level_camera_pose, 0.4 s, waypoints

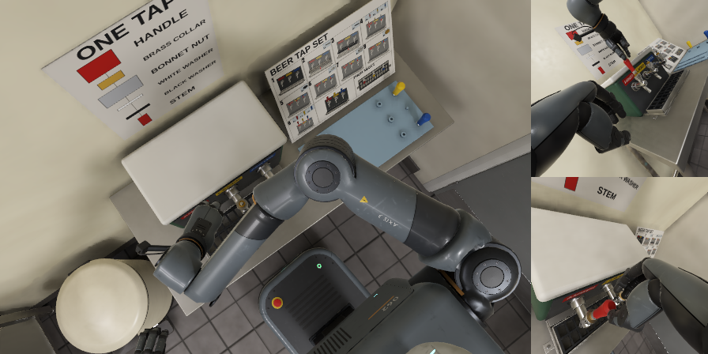R -143 1024 88, 0 100 0, 40 0 92, 30, tips 17 24 123, 26 70 124, 6 70 124, -13 40 65. L -260 1130 -201, 6 84 53, -6 54 -84, 22, tips 17 -27 123, 25 -66 124, 6 -66 125, -14 -66 121. Base. Camera 2107, 0 98 19, 100 0 0
R464756272500600500540500592030t500500500i500500500m500500500r500500500 L435783200506584553494554416022t500500500i500500500m500500500r500500500 B500500500

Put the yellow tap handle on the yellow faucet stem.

R496761296500600500518500598034t500498500i501502500m500502500r500500501 Lt500501500
